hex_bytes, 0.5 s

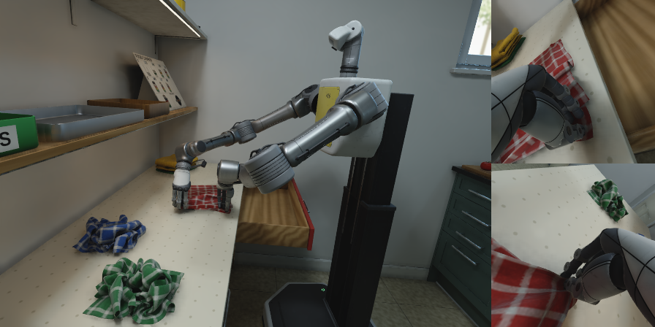R -235 486 1058, -9 100 -1, 10 0 -100, 0, tips 19 51 132, 29 60 136, 6 59 135, -12 53 132. L -49 497 1087, -1 100 2, 16 2 -99, 9, tips 16 -38 134, 25 -62 135, 6 -63 135, -11 -64 132. Base. Camera 1313, 2 26 97, 100 -7 0

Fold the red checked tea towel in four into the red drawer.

7FF7EB80B800800800FFF800800800800800800800800800800800800800800800800800800DB57FE7F27FF7FD7EF80680080080080080E800800800800
